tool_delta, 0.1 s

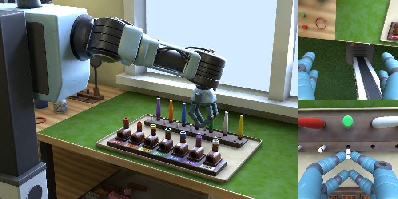R 188 584 1414, 0 100 0, 84 0 -54, 5, tips 19 -10 131, 19 11 131, -19 8 129, -19 -6 129. L -360 352 1480, 0 100 0, 89 0 -46, 112, tips 19 66 131, 19 -66 131, -19 -66 131, -19 66 131. Base. Camera 1439, 0 33 94, 100 1 0

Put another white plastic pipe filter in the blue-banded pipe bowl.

R466500470500500500495t500504499i500493498m500498500r500502499 L500500500500500500500 B500500500
